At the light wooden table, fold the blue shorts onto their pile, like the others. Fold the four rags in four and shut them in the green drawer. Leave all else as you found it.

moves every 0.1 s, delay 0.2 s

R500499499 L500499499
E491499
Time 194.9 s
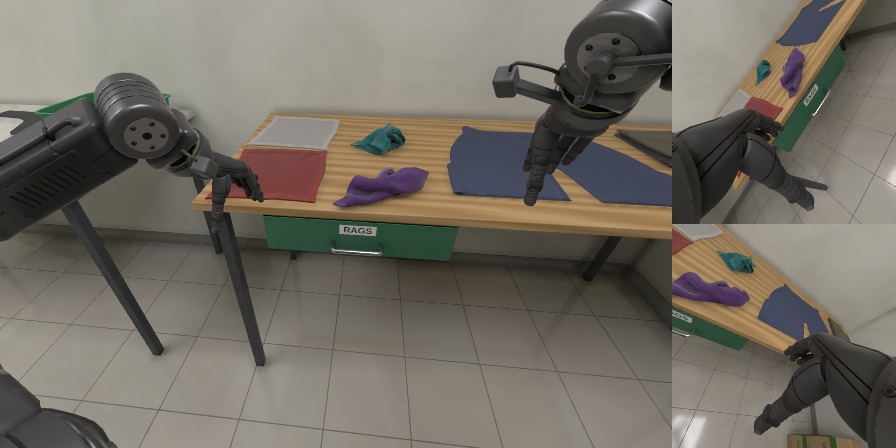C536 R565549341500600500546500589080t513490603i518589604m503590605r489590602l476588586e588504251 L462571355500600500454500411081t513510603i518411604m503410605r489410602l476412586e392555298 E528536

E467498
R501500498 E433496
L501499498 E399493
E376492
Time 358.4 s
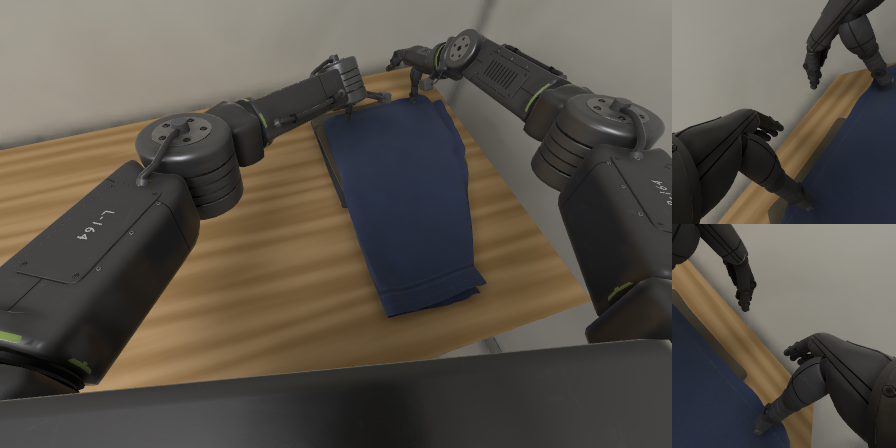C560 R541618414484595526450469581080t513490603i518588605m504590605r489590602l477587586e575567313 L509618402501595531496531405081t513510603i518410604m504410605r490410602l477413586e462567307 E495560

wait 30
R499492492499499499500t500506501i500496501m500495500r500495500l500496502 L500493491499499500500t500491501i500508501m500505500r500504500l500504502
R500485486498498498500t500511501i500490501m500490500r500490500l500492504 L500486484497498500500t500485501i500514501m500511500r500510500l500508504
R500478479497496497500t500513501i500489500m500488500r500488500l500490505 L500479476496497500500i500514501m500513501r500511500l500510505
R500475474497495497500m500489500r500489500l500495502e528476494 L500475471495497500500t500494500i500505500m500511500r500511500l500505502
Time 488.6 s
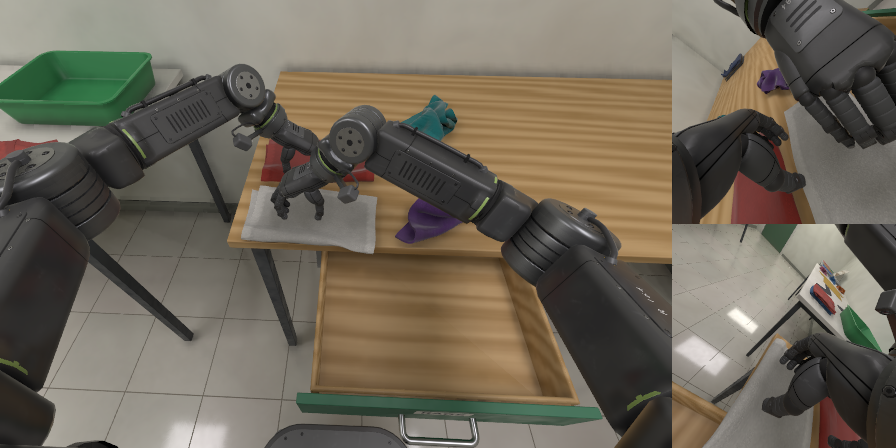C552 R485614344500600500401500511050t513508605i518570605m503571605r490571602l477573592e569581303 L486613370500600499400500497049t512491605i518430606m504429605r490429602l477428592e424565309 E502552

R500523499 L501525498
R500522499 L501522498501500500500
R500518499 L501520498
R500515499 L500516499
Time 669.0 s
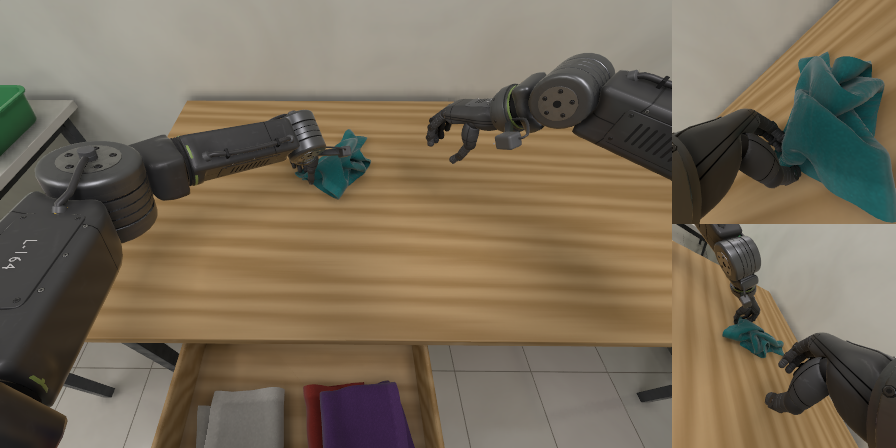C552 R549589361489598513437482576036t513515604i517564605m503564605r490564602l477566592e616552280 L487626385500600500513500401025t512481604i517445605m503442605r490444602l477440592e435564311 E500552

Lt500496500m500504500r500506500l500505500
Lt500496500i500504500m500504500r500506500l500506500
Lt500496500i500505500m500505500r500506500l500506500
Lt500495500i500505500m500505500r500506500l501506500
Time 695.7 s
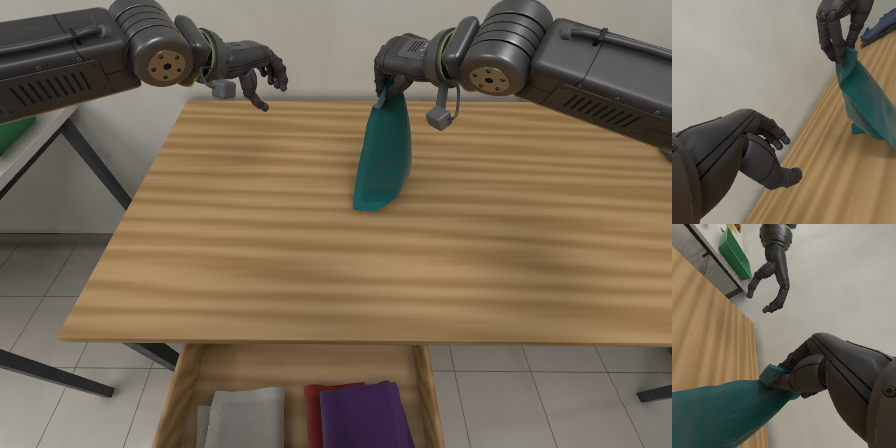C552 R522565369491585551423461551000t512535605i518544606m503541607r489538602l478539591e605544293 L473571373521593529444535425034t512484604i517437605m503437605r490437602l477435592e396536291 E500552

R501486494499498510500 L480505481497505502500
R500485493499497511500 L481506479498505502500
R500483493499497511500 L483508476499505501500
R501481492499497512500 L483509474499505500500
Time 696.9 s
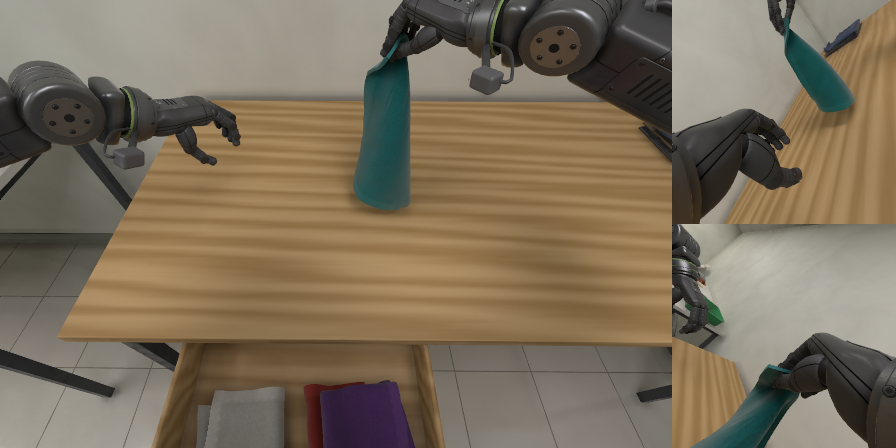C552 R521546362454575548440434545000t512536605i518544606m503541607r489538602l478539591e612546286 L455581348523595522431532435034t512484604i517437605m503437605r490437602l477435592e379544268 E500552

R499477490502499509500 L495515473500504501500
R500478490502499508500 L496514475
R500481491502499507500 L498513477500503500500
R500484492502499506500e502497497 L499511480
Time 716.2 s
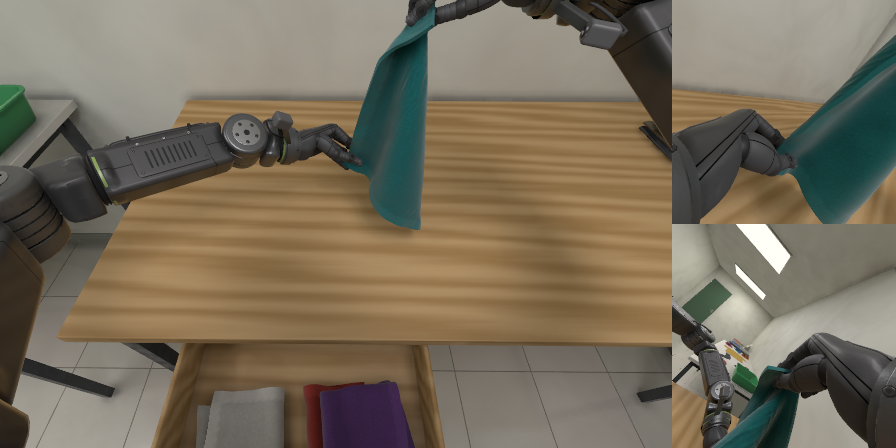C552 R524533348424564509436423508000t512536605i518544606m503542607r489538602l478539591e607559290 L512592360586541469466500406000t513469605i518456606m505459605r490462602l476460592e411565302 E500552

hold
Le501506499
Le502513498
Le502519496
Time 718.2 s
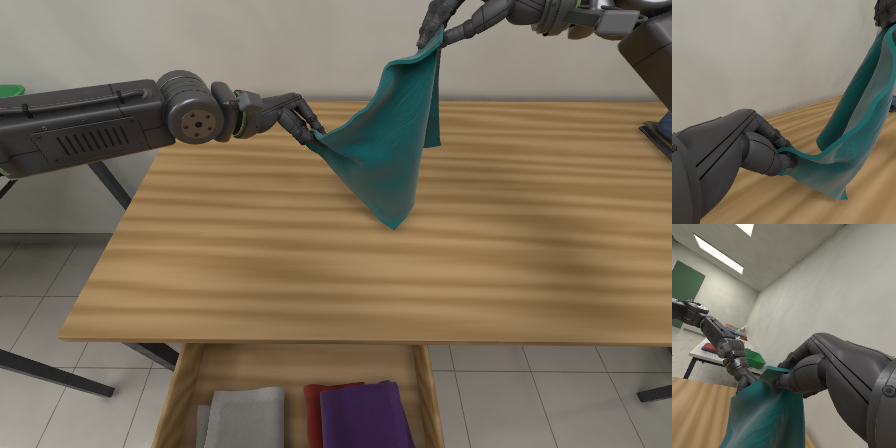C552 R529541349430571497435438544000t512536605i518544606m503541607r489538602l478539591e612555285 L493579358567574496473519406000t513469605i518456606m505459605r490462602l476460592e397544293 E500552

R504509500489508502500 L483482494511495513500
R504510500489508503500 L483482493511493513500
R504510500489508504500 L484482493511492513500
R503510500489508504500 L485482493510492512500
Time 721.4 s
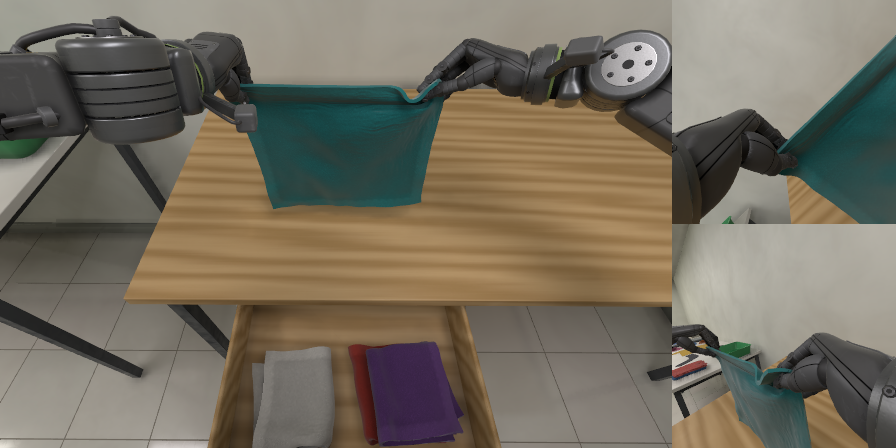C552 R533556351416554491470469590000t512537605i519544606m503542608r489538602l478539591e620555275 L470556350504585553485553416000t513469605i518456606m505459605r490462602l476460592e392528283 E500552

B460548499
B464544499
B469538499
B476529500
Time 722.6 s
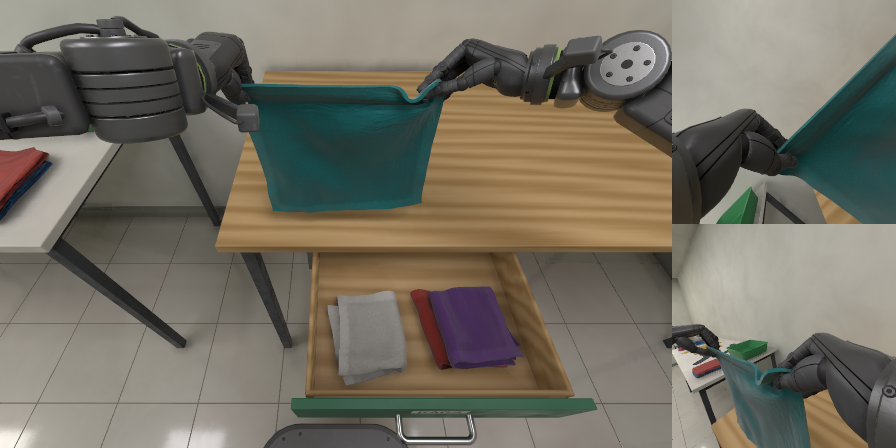C552 R533556351416554491470469590000t512537605i519544606m503542608r489538602l478539591e620555275 L470556351504585553485553417000t513469605i518456606m505459605r490462602l476460592e392528284 E500552

hold
hold
hold
hold
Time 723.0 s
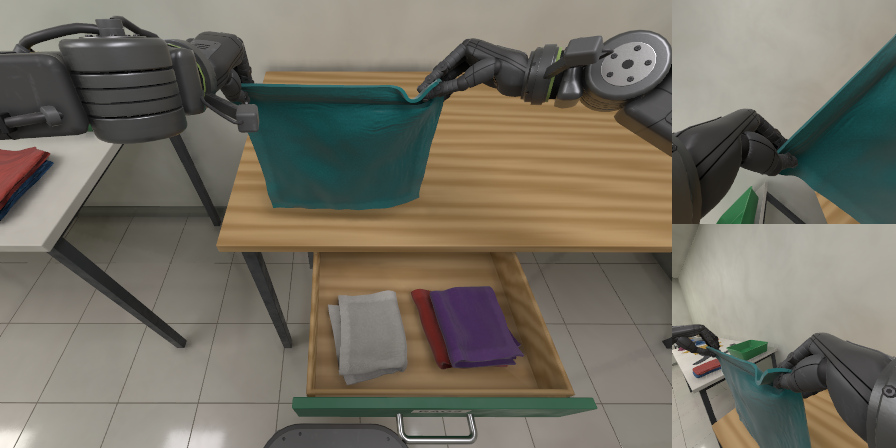C552 R533556351416554491470469590000t512537605i519544606m503542608r489538602l478539591e620555275 L471556351504585553485553417000t513469605i518456606m505459605r490462602l476460592e392528284 E500552

R499499498 L499499498
hold
R500499499
hold
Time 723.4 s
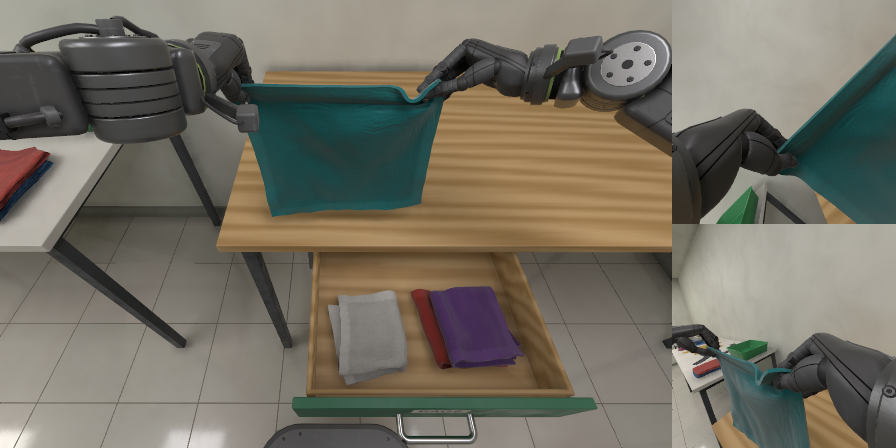C552 R533556351416554491470469590000t512537605i519544606m503542608r489538602l478539591e620555275 L471556351504585553485553417000t513469605i518456606m505459605r490462602l476460592e393528284 E500552

hold
R501499499500500500500
hold
hold
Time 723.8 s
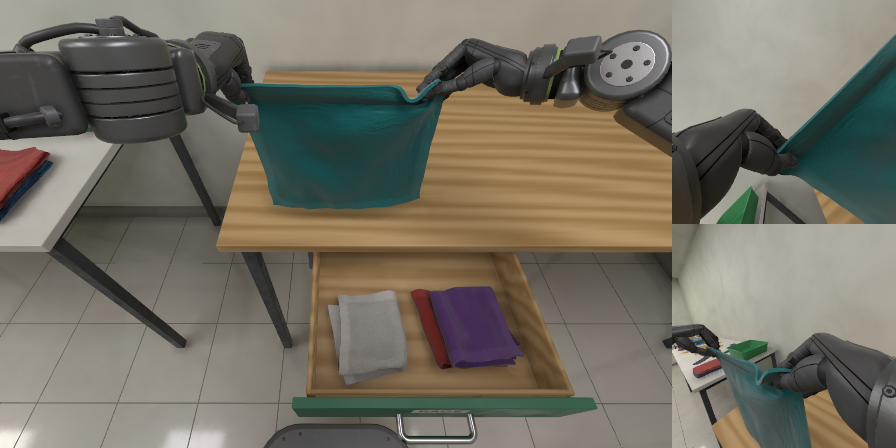C552 R533556351416554491470469590000t512537605i519544606m503542608r489538602l478539591e620555275 L471556350504585553485553417000t513469605i518456606m505459605r490462602l476460592e392528284 E500552

hold
hold
hold
hold
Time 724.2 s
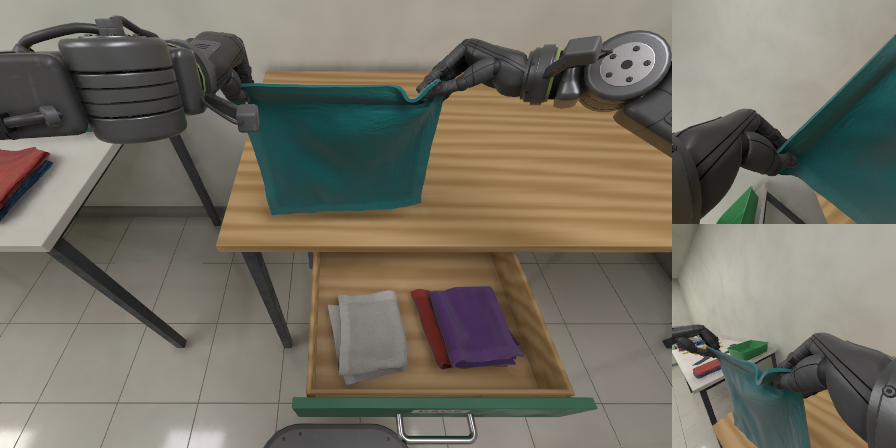C552 R533556351416554491471469591000t512537605i519544606m503542608r489538602l478539591e620555275 L471556350504585553485553417000t513469605i518456606m505459605r490462602l476460592e392528284 E500552

hold
hold
hold
hold
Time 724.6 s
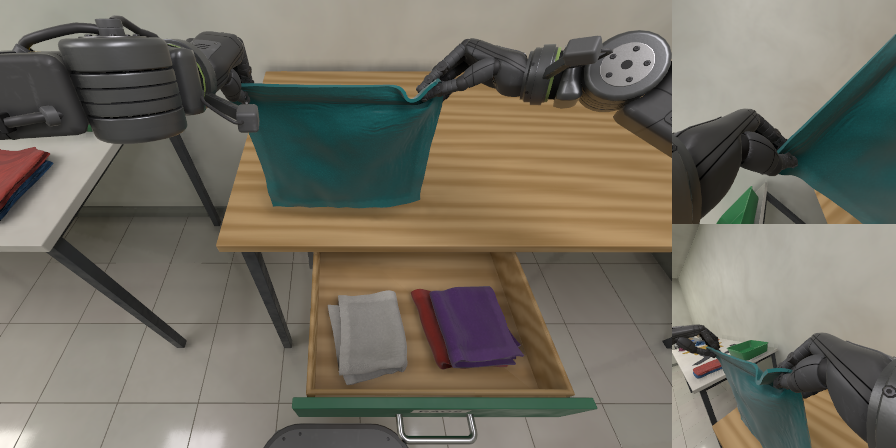C552 R533556351416554491471469591000t512537605i519544606m503542608r489538602l478539591e620555275 L471556350504585553485553417000t513469605i518456606m505459605r490462602l476460592e392528284 E500552

hold
hold
hold
hold
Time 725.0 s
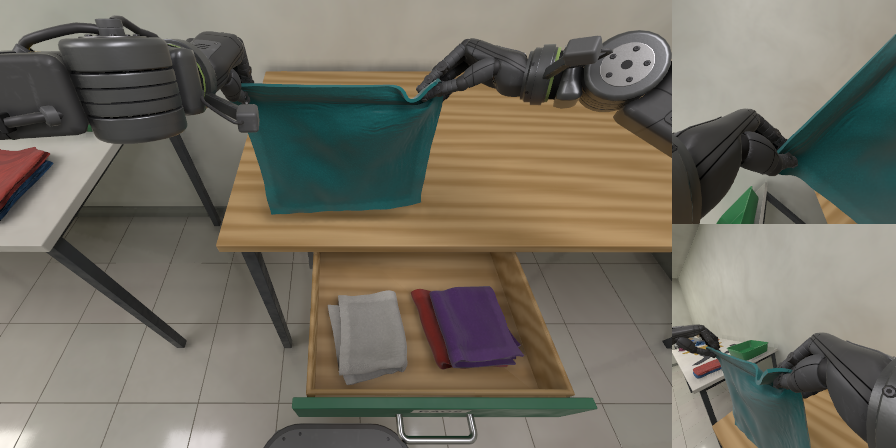C552 R533556351416554491471469591000t512537605i519544606m503542608r489538602l478539591e620555275 L471556350504585553485553417000t513469605i518456606m505459605r490462602l476460592e392528284 E500552

hold
hold
hold
hold
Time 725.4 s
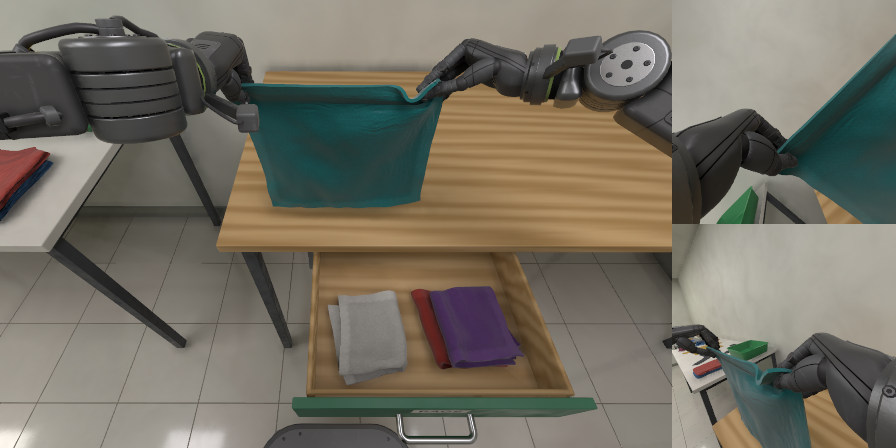C552 R533556351416554491471469591000t512537605i519544606m503542608r489538602l478539591e620555275 L471556350504585553485553417000t513469605i518456606m505459605r490462602l476460592e392528284 E500552

hold
hold
hold
hold
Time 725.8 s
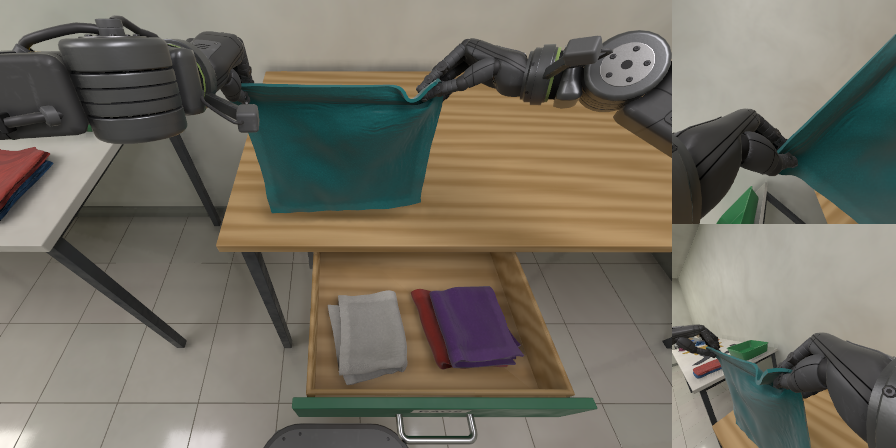C552 R533556351416554491471469591000t512537605i519544606m503542608r489538602l478539591e620555275 L471556350504585553485553417000t513469605i518456606m505459605r490462602l476460592e392528284 E500552

hold
hold
hold
hold
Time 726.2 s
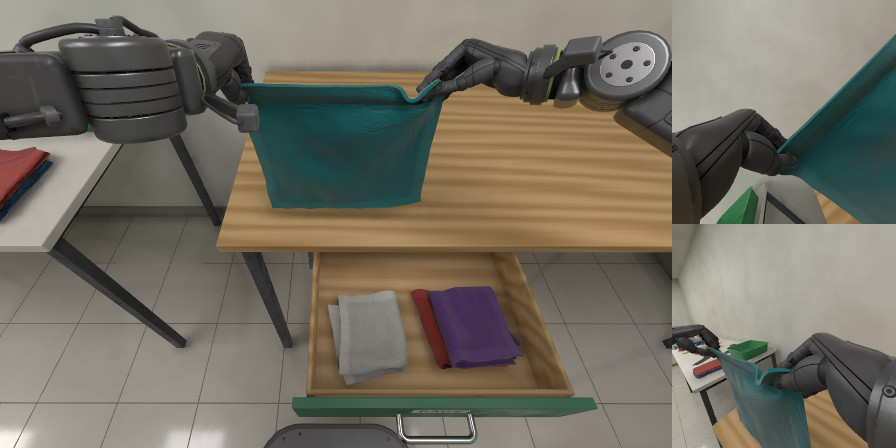C552 R533556351416554491471469591000t512537605i519544606m503542608r489538602l478539591e620555275 L471556350504585553485553417000t513469605i518455606m505459605r490462602l476460592e392528284 E500552

hold
hold
hold
hold
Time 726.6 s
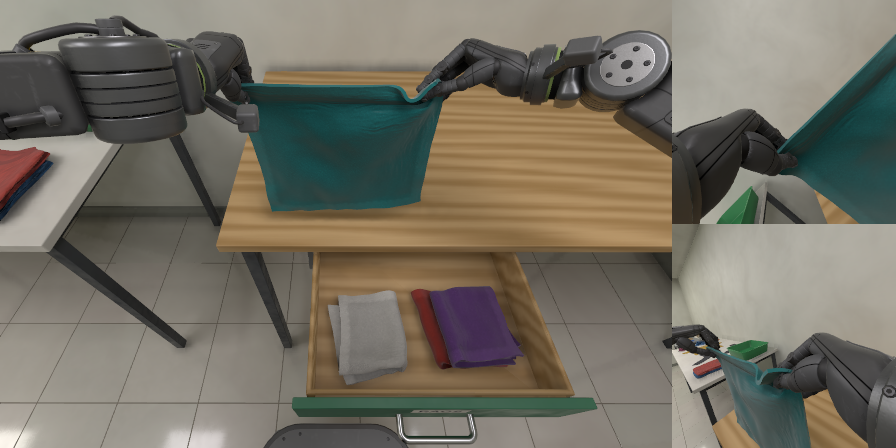C552 R533556351416554491471469591000t512537605i519544606m503542608r489538602l478539591e620555275 L471556350504585553485553417000t513469605i518455606m505459605r490462602l476460592e392528284 E500552

R500503496500500499500 L499503496499500500500
R500507493499500498500 L499507493498500499500
R499510491498500497500 L499511491497501499500
R499511490497501497500 L499512490497501499500
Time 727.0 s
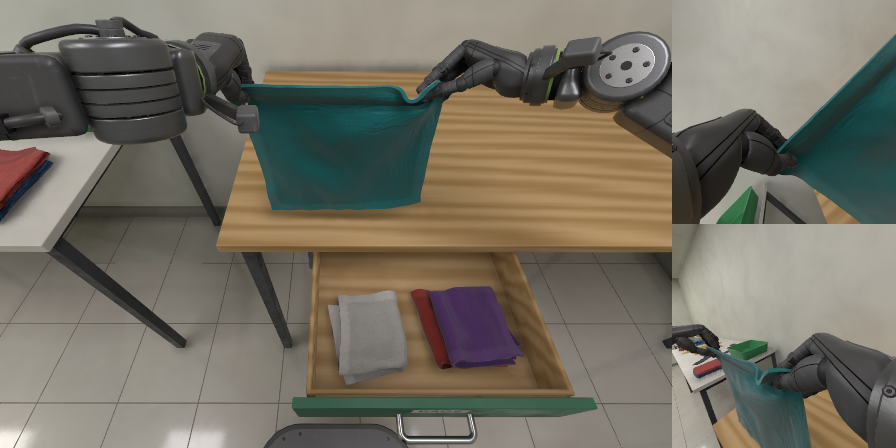C552 R533557350417554491470470591000t512537605i519544606m503542608r489538602l478539591e620555274 L471557350504585552485552416000t513469605i518455606m505459605r490462602l476460592e392528284 E500552

R499513490497501497500 L499514491496501499500
R500514491497501496500 L499515491496501499500
R500516493497500496500 L499516493495501499500
R499516495497500495500 L499517495495501499500
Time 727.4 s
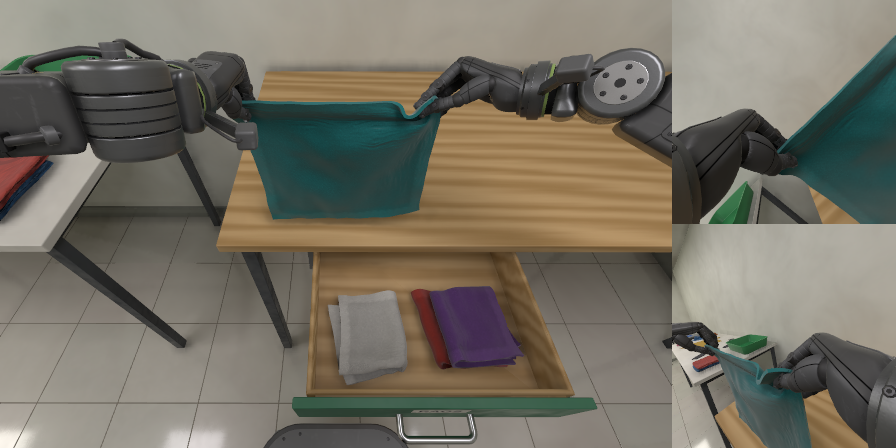C552 R532562347418557490470474592000t512537605i519544606m503542608r489538602l478539591e621555273 L471561347506587549485549414000t513469605i518456606m505459605r490462602l476460592e391530283 E500552

R499518497497500496500 L499518497494501499500
R500519499497500496500 L499519500494501499500
R500520504497500496500 L499520504494500500500e501504504
R501520508496500496500 L500521509494500500500e505503507
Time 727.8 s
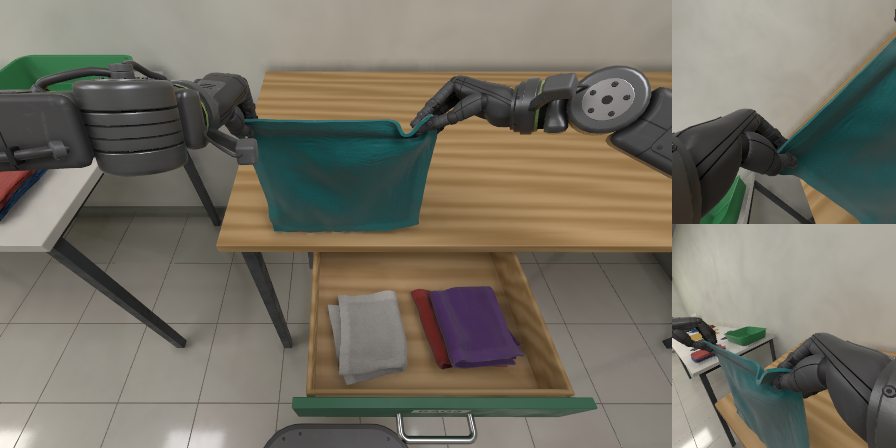C552 R532568346421560488470479593000t512537605i519544606m503542608r489538602l478539591e621556273 L471568346507590543484544411000t513469605i518456606m505459605r490462602l476460592e391533284 E500552

R501520513496501496500 L501521513494500501500
R502520516497501496500 L501521516493500501500
R502519517498500496500 L501520517494500501500
R502518517499500496500 L500519517495500501500
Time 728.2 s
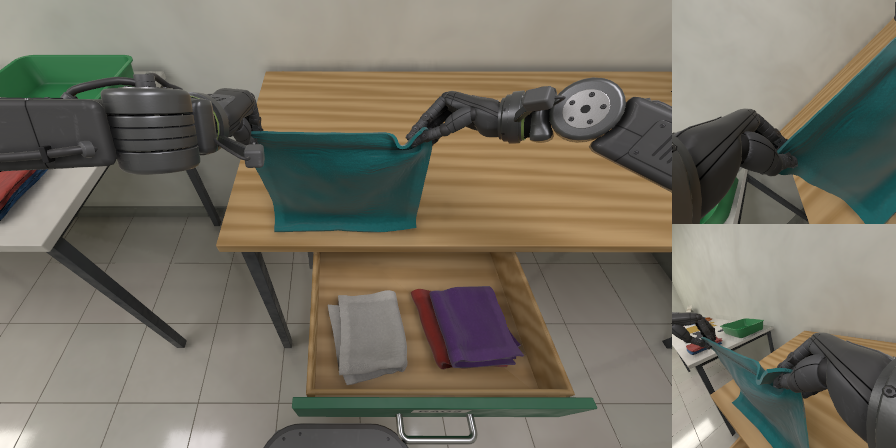C552 R532575350423562485469484594000t512537605i519544606m503542608r489538602l478539591e619557276 L471575350506593537484537408000t513469605i518456606m505459605r490462602l476460592e393534287 E500552

R502517517499499496500 L500517518496500500500
R502517518 L500517519496500500500
R502516520500499496500e487504517 L501516520496500500500
R501515521 L501516521496500501500
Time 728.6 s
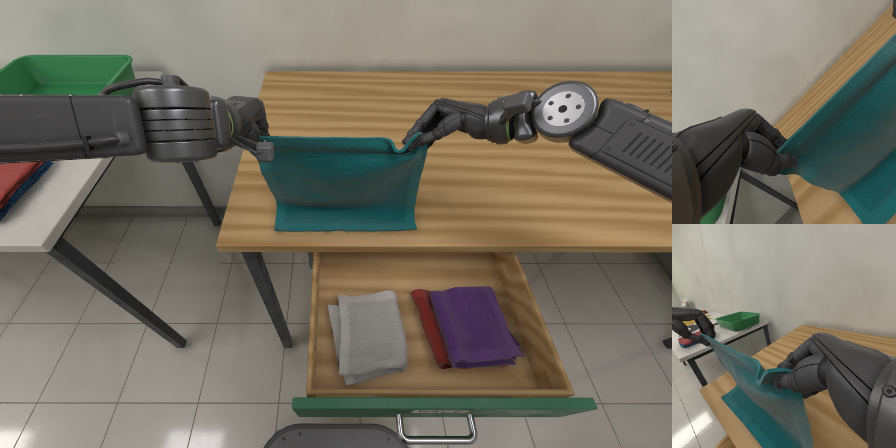C552 R533582356426565484468487594000t512537605i519544606m503542608r489538602l478539591e616560280 L471581356505595531484532407000t513469605i518456606m505459605r490462602l476460592e396536290 E500552

R502514522500499496500 L501515521496500501500
R502515521 L501516521e512502511
R502515521500499496500 L500516521497500500500e512504511
R502514520 L500515521497500500500e511504510
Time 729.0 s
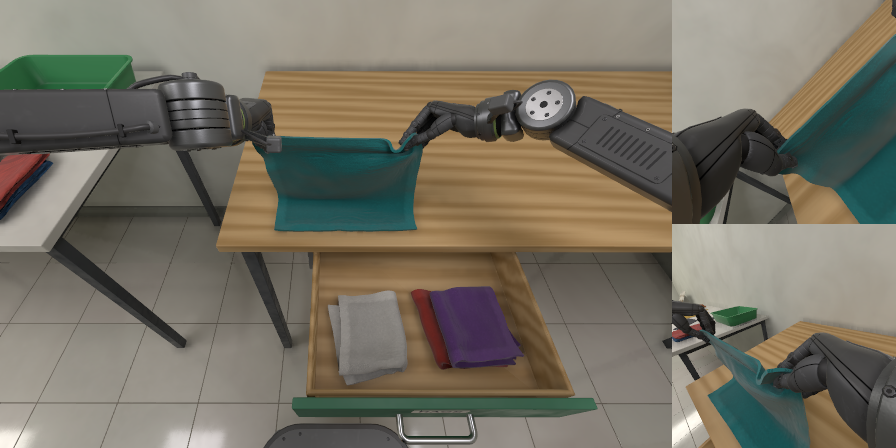C552 R533587364428567482466489593000t512537605i519544606m503542608r489538602l478539591e611562286 L472587363504596527484527405000t513469605i518456606m505459605r490462602l476460592e400537294 E500552

R502514519500500497500 L500514520497500500500
R502514518501500497500 L500515519497500500500
R502514518501499497500 L500514518498500500500
R501513517501499497500 L500514517498500501500
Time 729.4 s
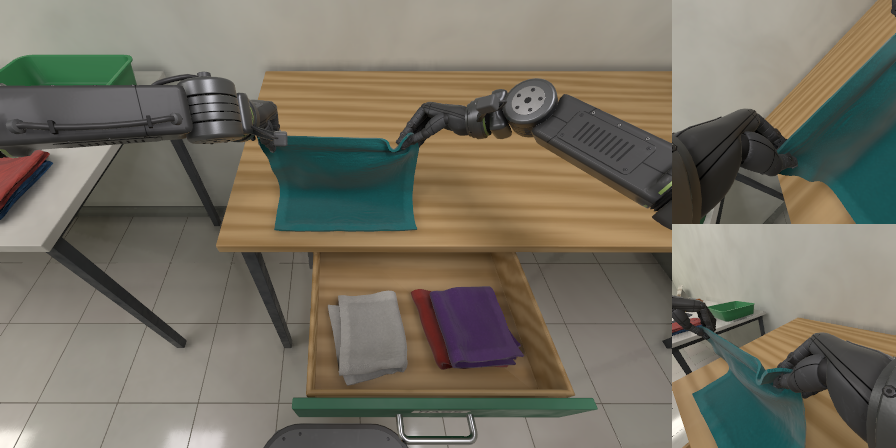C552 R534593371430569482466490593000t512537605i519544606m503542608r489538602l478539591e606564290 L473592370504597523484523404000t513469605i518456606m505459605r490462602l476460592e404539298 E500552

R501512516501499497500 L500514516498500501500
R501512515 L500513516498500500500
R502511514501499497500 L500512515498500500500
R502510514 L499511514
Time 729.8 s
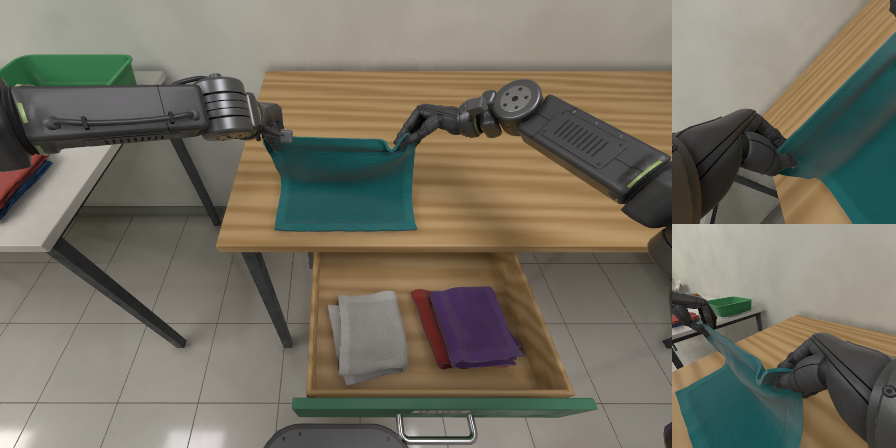C552 R534597377432571482464490593000t512537605i519544606m503542608r489538602l478539591e601567294 L473597376503598520483521404000t513469605i518456606m505459605r490462602l476460592e408541301 E500552

R502509513501499497500 L499510513499500500500
R501509512 L499509511499500500500
R501508510501500498500 L499508510498500500500
R501506508 L500506508
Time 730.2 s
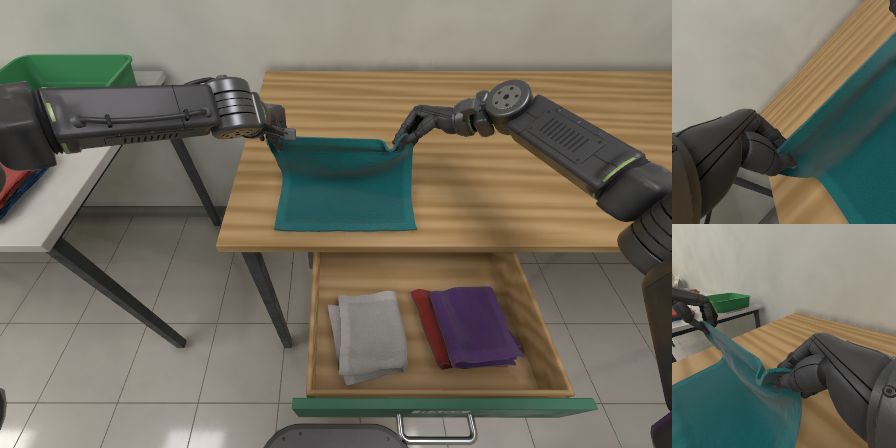C552 R534601382434573481463490592000t512537605i519544606m503542608r489538602l478539591e595568298 L473601381503598519483519403000t513469605i518456606m505459605r490462602l476460592e411543303 E500552

R501503504501500499500 L499504505
R501501501 L499502502e504500502
Le503497501
hold
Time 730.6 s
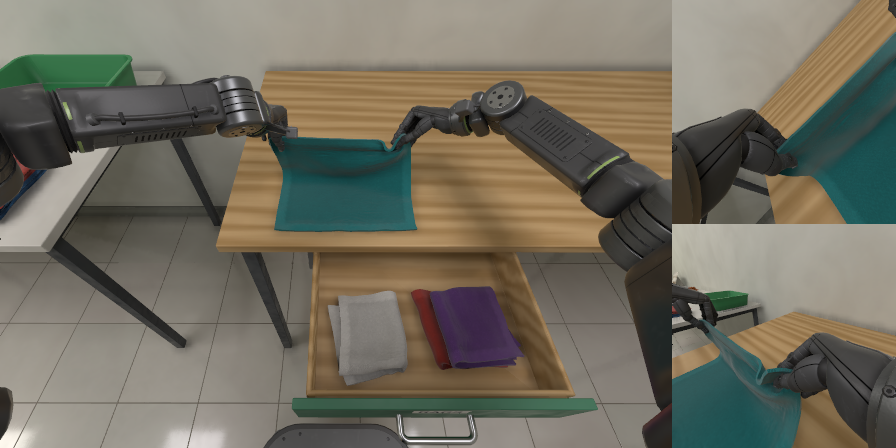C552 R534603384435573482463490592000t512537605i519544606m503542608r489538602l478539591e593569299 L473603384503598517483517403000t513469605i518456606m505459605r490462602l476460592e413544304 E500552

hold
hold
R501500494502499499500 L499501495502500500500
R501502488504498499500 L499502490503500500500
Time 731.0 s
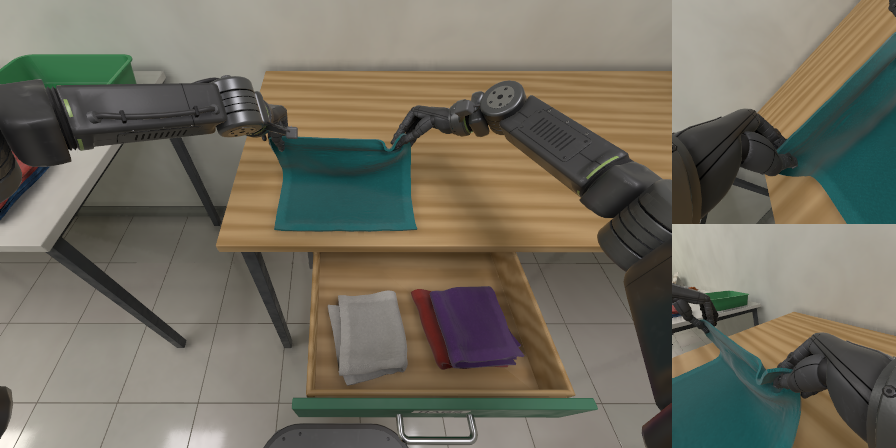C552 R534603384435573482463490592000t512537605i519544606m503542608r489538602l478539591e593569299 L473603384503598517483518403000t513469605i518456606m505459605r490462602l476460592e413543304 E500552

R502503482507497499500e516502489 L500503485505500499500
R502504478508497499500 L500503482507500498500
R502505476509496498500 L500505480508500498500
R502506475510496498500 L500507479508500498500
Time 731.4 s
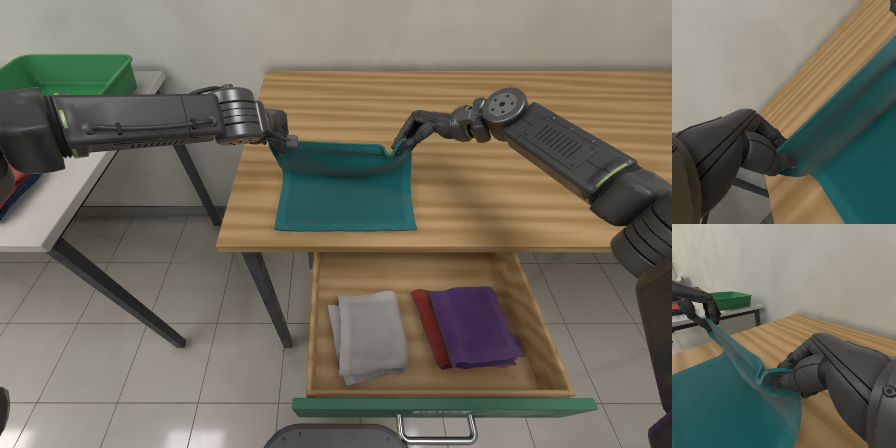C552 R535604380436575485460484590000t512537605i519544606m503542608r489538602l478539591e598570296 L474604380504597523483523404000t513469605i518456606m505459605r490462602l476460592e410545302 E500552

R502508474511495499500 L500509478509500498500
R502509474512495499500 L500510477510500498500
R502511474512495499500 L500511475510500498500
R502512475512495498500 L500512474510500498500
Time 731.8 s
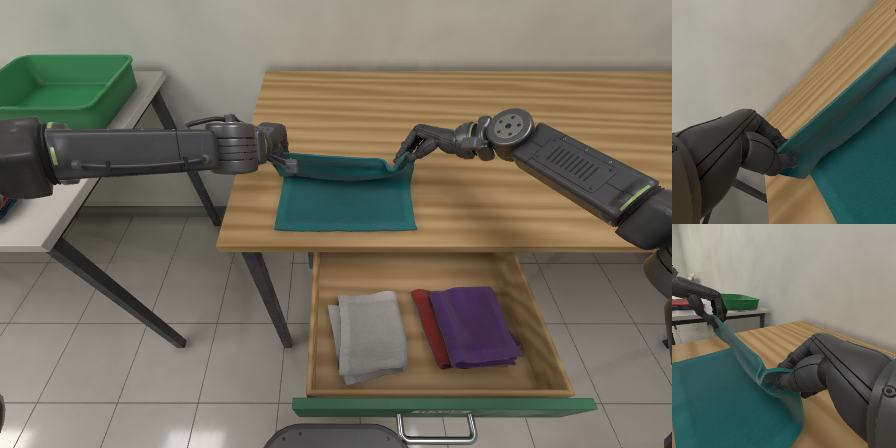C552 R535607371437577492456473586000t512537605i519544606m503542608r489538602l478539591e605573289 L474606373506594533484534407000t513469605i518456606m505459605r490462602l476460592e405550300 E500552

R502513476512495498500 L500514475511500498500e491521492
R502514477513495499500 L500516475511500498500e492521492
R502515479513496499500 L500518476511500498500e493522492
R502515481513496499500i496475486 L500519477510500498500
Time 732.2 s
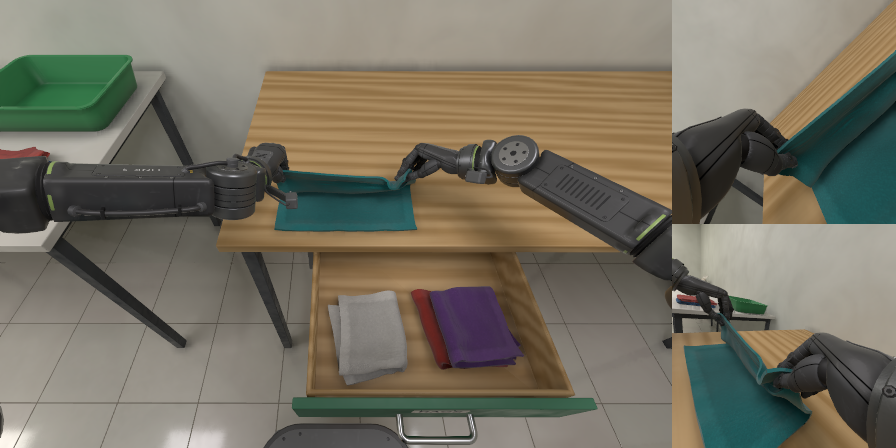C552 R535612364439579499450462578000t512537605i519544606m503542608r489538602l478539591e610577282 L475611365508589545485546412000t513469605i518455606m505459605r490462602l476460592e401557297 E500552

R501515482512496499500 L500519479509500498500
R501515483511496499500 L499519481508500499500
R501515486510497499500 L498518484506500499500
R500514488510497499500 L498517486505500499500
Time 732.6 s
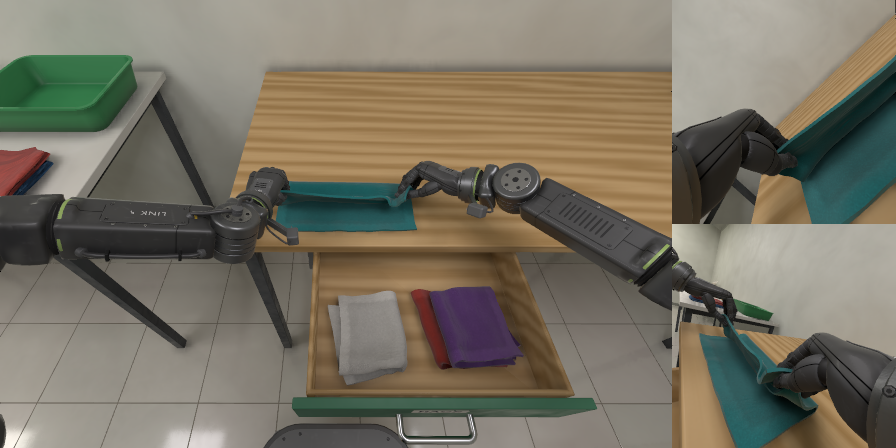C552 R536617358440579508447452570000t512537605i519544606m503542608r489538602l478539591e612583276 L475617359510583555486556418000t513469605i518455606m505459605r490462602l476460592e400565294 E500552

R500512490509498500500 L499515489505500499500
R501510491507498500500 L499513490504500499500
hold
R501503497 L499505496
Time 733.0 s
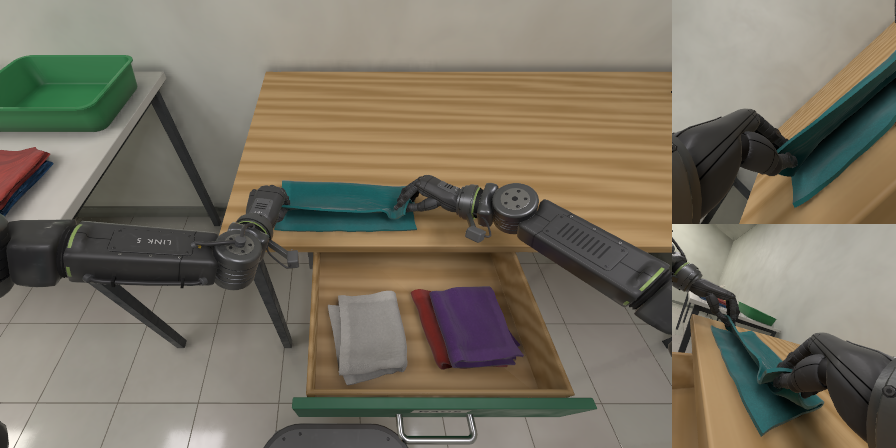C552 R536622355439578515445445563000t512537605i519544606m503542608r489538602l478539591e611588271 L475622355510579560487561422000t513469605i518455606m505459605r490462602l476460592e400571293 E500552

R501501499501500499500
hold
hold
L499500499
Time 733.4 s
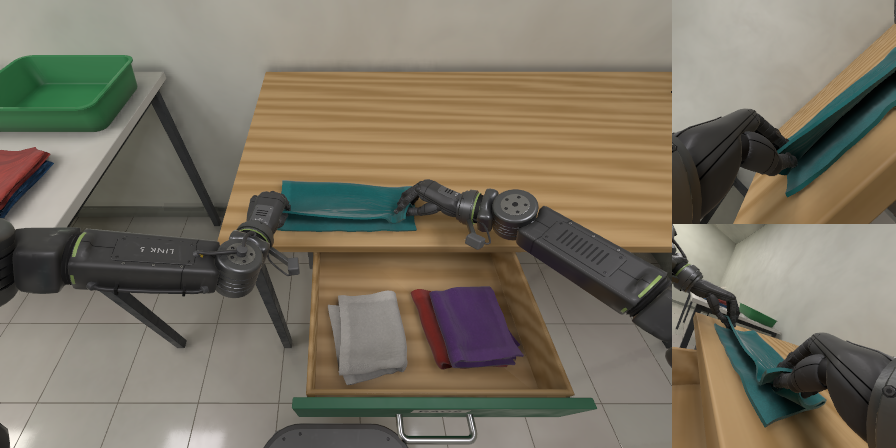C552 R536623354440578516444445562000t512537605i519544606m503542608r489538602l478539591e611589271 L475623354511579561487562422000t513469605i518455606m505459605r490462602l476460592e400572292 E500552

L499500498
L498500497
L498500494
L498501492e499498500
L498501491
L498501492
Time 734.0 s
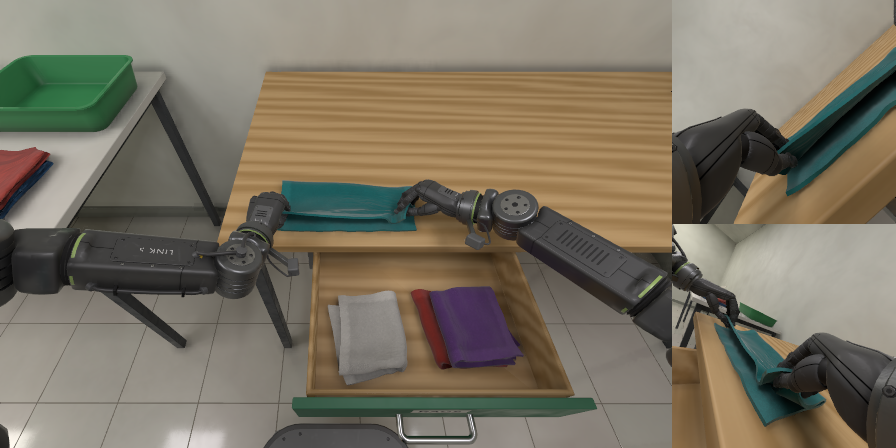C552 R536623354440578516444445562000t512537605i519544606m503542608r489538602l478539591e611589271 L475623353511579561487562422000t513469605i518455606m505459605r490462602l476460592e399572292 E500552

L499500493
L499500495
hold
hold
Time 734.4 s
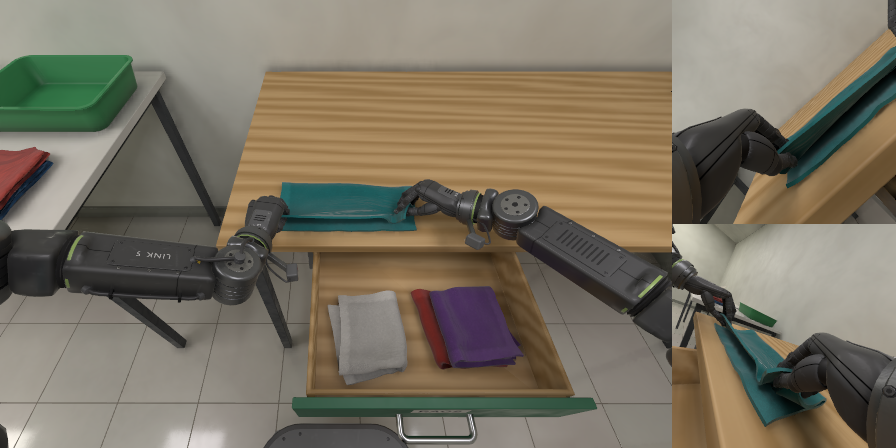C552 R536623354440578516444445562000t512537605i519544606m503542608r489538602l478539591e611589271 L475623351511579561487562422000t513468605i518455606m505459605r490462602l476460592e399571292 E500552

hold
R501499499501500500500t507539475i496477488m502485491r500501500l499501501 Lt505461475i497526486m500511493r500499500l500499500
R501498499t504522488i498489494m501497496r499507500l498507502 L498499498t502475487i498514493m499502497r499493501l499494501
R501498498t501496498i499507499m500510498r499516501l498515502 Lt500499498i499496499m499489500r499487501l499486501
R502497498t501482500i499515500m501515498r499520500l500520500 L497498497t500511500i501487500m500484501r499482500l501481500
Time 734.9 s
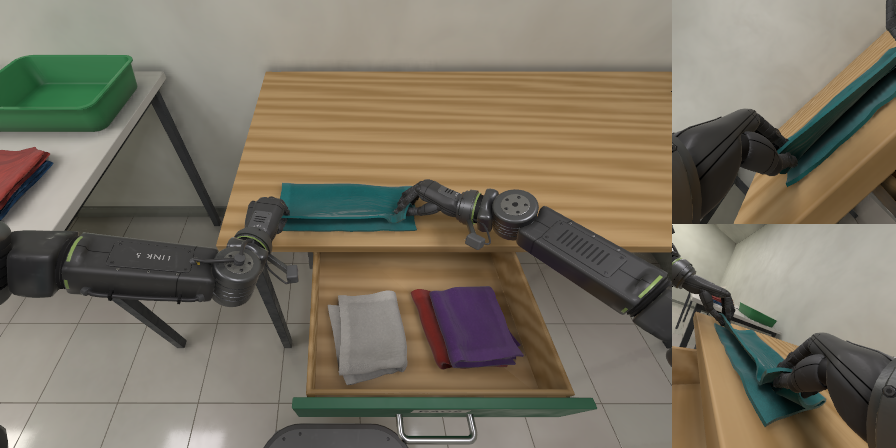C552 R536623354439578516444444562000t512537605i519544606m503543608r489540602l477540592e611589271 L475623351511579561487561422000t513468605i517455606m503458605r489460603l476459592e399571292 E500552

R502497498t501479500i499516499m501514498r500515500 L498498497t500514500i503485499m500485500r500486499l501484499
R502496499t501481500i498514499m501511498r501508499l501507499 L498497497i502488499r501491499l501492499
R501496499t500493500i499505500m500504499l501504499 Lt500506500i501496499m500497499l500497499
R501496499t500499500i500500501 L499498498t500501500i500501500
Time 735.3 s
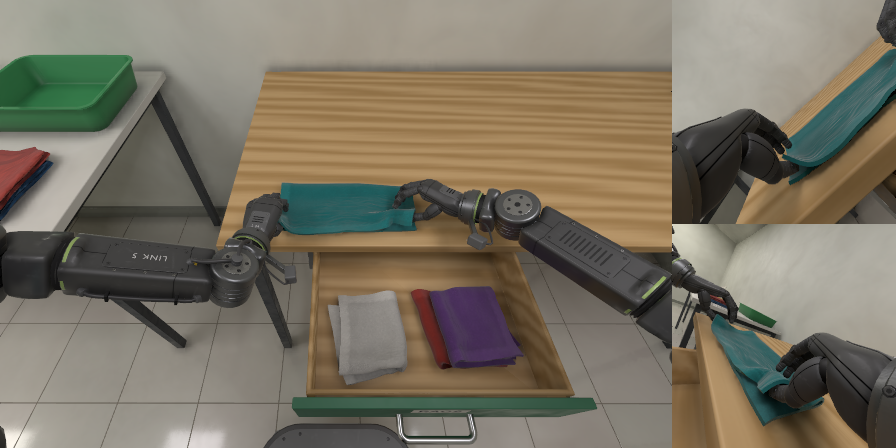C552 R536622354440578516444444561028t512519604i518560605m504560605r489559602l477559592e612588270 L474622350511579560487561422026t513479604i518441605m503441605r489443602l477440592e398571291 E500552

Rt500502500m500498500l500502500 L499498498m500501500
R500498498t500502500i500498500 L499498497
L499498498
hold
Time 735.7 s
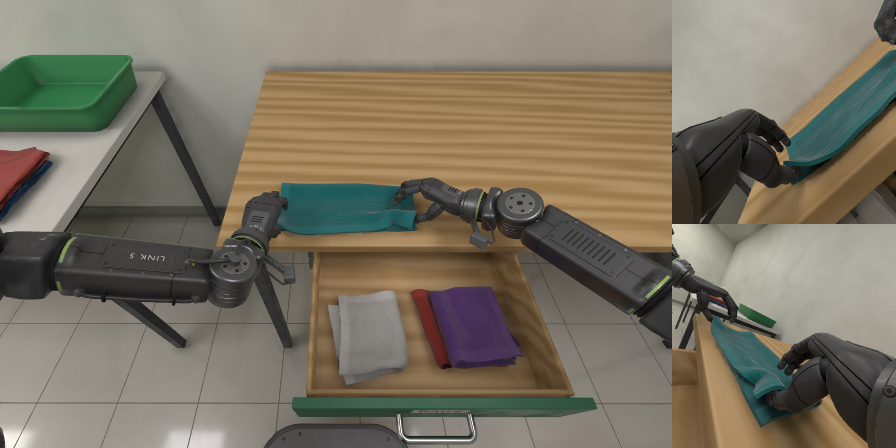C552 R537621354440578516444444561029t513518604i518560606m504560605r489560602l477562592e612588270 L474622350511579560487561422027t513480604i518441605m503441605r490441602l476440592e398571291 E500552

R500499499
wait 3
R505495497500499498500t500497500i500503500m500504500r500504500l500503500 L495495495499503501500t500503500i500496500m500497500r500496500l501496500
R510490495500498496500t500491500i500509500m500509500r500509500l500507500e509485500 L489491491497507501500t500509500i500491500m500491500r500491500l501491500
R515485493501497493500t500489500i500510500m500510500r500511500l500508500 L483487489496510501500t500511500i500489500m500489500r500488500l501490500
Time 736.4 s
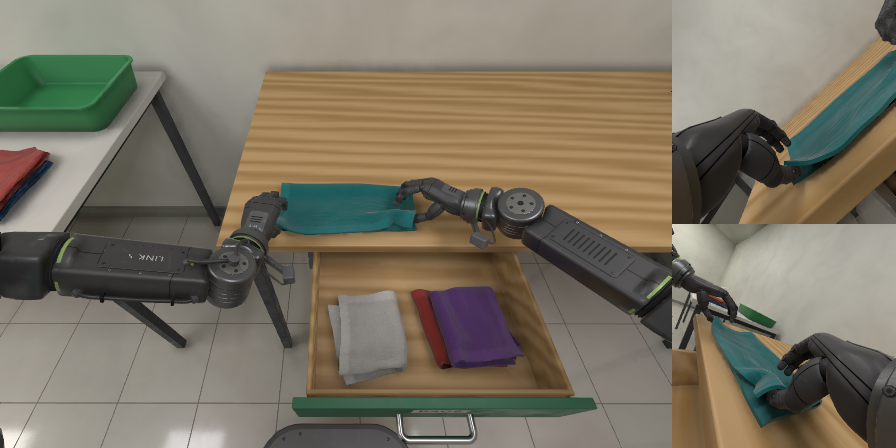C552 R537621353440578516444444561029t513519604i517560605m504560605r489560602l477562592e613587270 L473621349511579560486561422027t513481604i518441605m503441605r490440602l477439592e397570290 E500552

R517483492501496491500t500492500 L481485490494512501500
R518482494501495489500l500504500 L481483495493514503500l500497500
R518481497500495488500r500501500l500503500 L482482499491515504500i500498500r500499500l499498500
R517482499499494488500 L482482503491516505500e484468482
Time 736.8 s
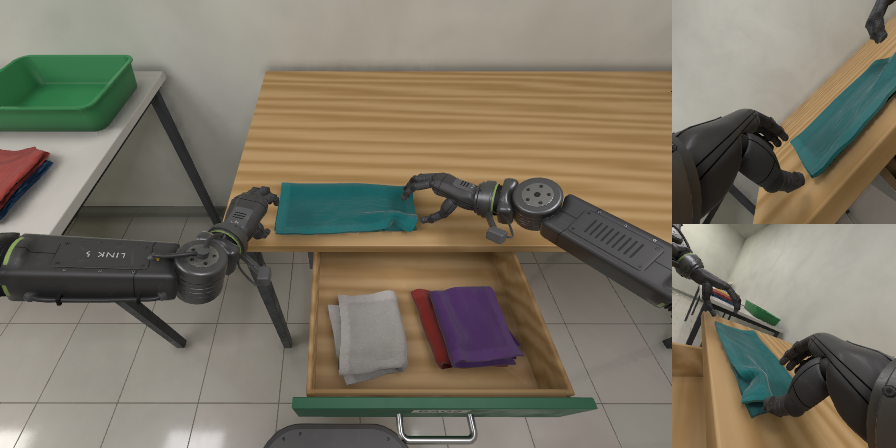C552 R543615351447584514436450558048t512509604i517570605m504570605r489571602l477570592e617579269 L468616346517583553474555421048t513491604i518430605m503430605r490429602l477429592e388563282 E500552

R516482499499494488500 L483482506491516505500l500499500e488466487
R515483499499494487500 L485482510491516505500
R513484499499495487500 L487482513491515505500
R510486499499495488500 L490483516491515504500
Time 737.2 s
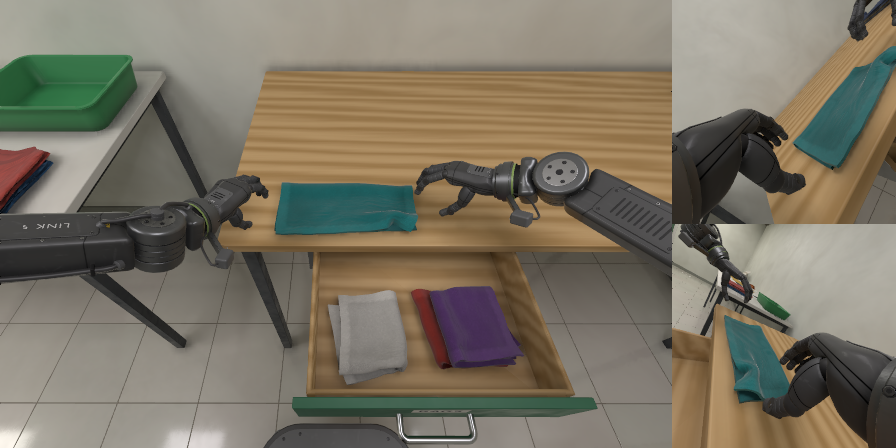C552 R549609351459591510425461554049t512508604i517570605m504570605r489571602l477573592e619572270 L462611348520590540455545422050t513492604i518429605m503430605r490429602l477427592e383551277 E500552

R507487499499495489500 L492485518492513504500
R505490499499496491500 L494488519493511504500
R504492499499497492500 L496490518495509503500
R502495499499498495500 L498493512497506502500
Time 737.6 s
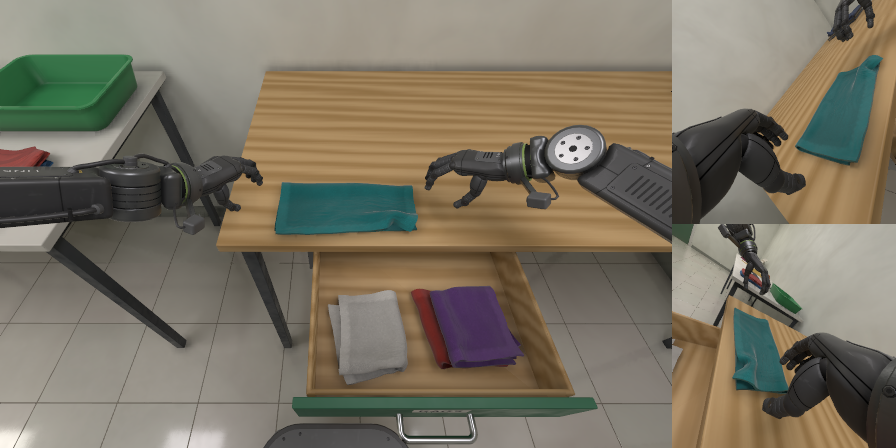C552 R553605351472596507418472550049t512508604i517570605m504570605r489571602l477573592e619568272 L459606353521594527441534427050t513492604i518429605m503430605r490429602l477427592e387537280 E500552

R501497499
hold
hold
hold
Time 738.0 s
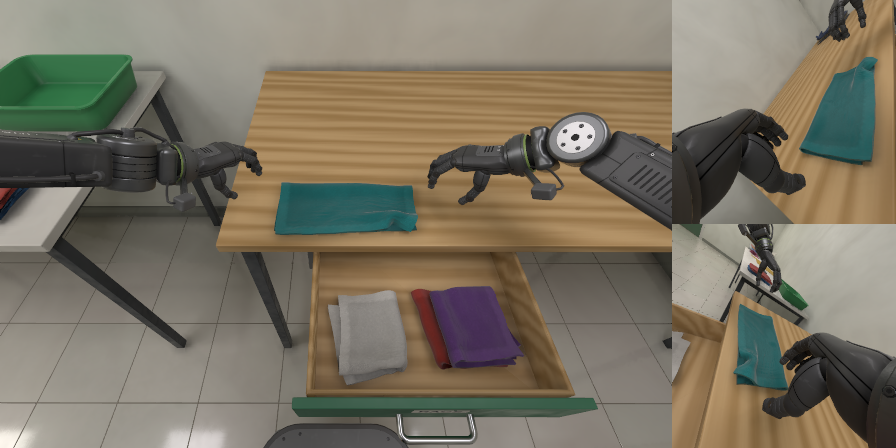C552 R554604351476597506416476548049t512508604i517570605m504570605r489571602l477573592e619567273 L458604357521595523436531429050t513492604i518429605m503430605r490429602l477427592e391531283 E500552

hold
R492500499500498499500 L503500504499503501500
R485500499500496498500 L507499509499506502500
R477500499500494496500 L511499514498510504500e525487521
R473501500500493495500 L514500516497512505500e528489523
R469501499500492494500 L517502517496514506500
